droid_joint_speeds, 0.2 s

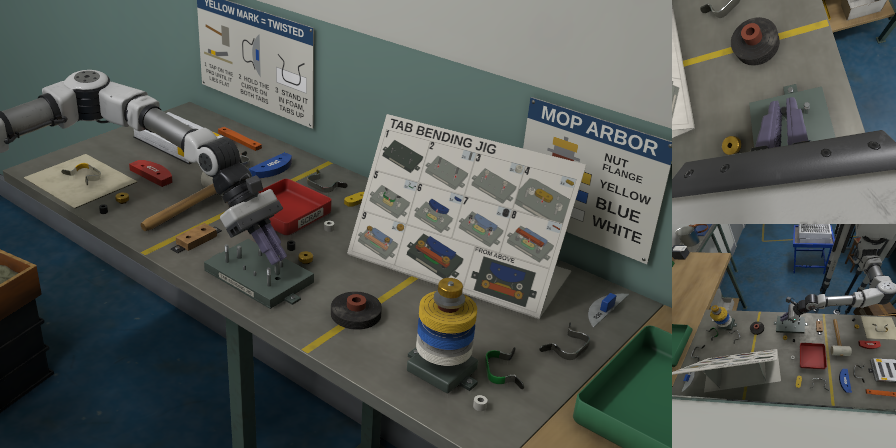R joints -15 94 96 95 85 39 3, 727 -438 875, 12 -70 -71, -99 -16 0, 9. Torso joints 568. Base. Camera -86 -1633 1816, 54 67 -52, 79 -62 2

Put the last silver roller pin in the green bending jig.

[0.01, -0.01, 0.01, 0.00, 0.02, -0.01, -0.01, 1.00, 0.000, 0.000, 0.000, 0.00]
